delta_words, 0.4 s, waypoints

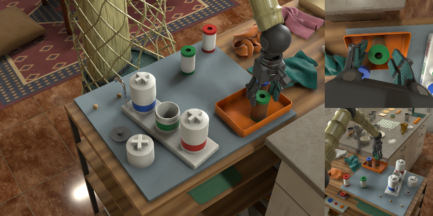R 300 1020 981, -1 100 1, -97 -1 -25, 66. Camera 1940, -2 74 67, 100 2 0

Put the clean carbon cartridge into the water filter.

R left 21 up 31 away 23 ccw 3 open 3
